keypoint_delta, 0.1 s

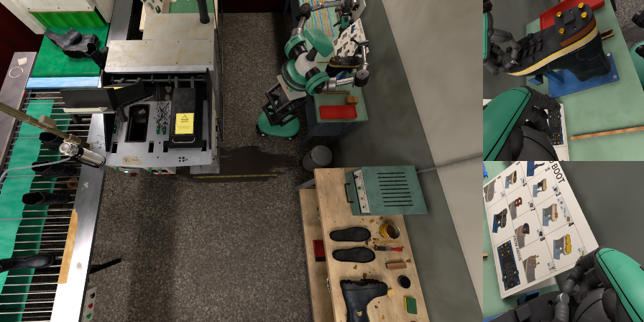R 1050 1384 1395, 0 100 0, 68 0 73, 3, tips 18 34 106, 19 58 108, 6 45 62, -10 43 55, -22 42 51. L 885 1323 1599, -10 97 22, -38 -24 89, 71, tips 15 12 123, 15 -104 124, 6 -43 74, -10 -40 66, -21 -39 59. Base. Camera 2448, 1 96 27, 100 -1 0

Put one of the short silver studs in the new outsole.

R500500499504501506498501499t501503498i501495497m500499500r500500500l501499501 L500500500t500500500i501499500m500500500r500500500l500499499 B500500500
